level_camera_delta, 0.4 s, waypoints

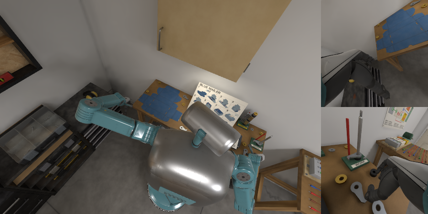R 770 1109 329, 6 91 42, 99 -1 -13, 26, tips 16 18 107, 16 75 108, 6 44 74. L -225 957 637, -2 99 -17, -9 -17 -98, 96, tips 15 12 123, 21 -106 124, 4 -106 125. Base. Camera 1149, 3 82 57, 100 -4 0

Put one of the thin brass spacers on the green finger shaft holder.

R481502430501476500501t500500500i500500500m500500499 L500500500500500500500 B500500500
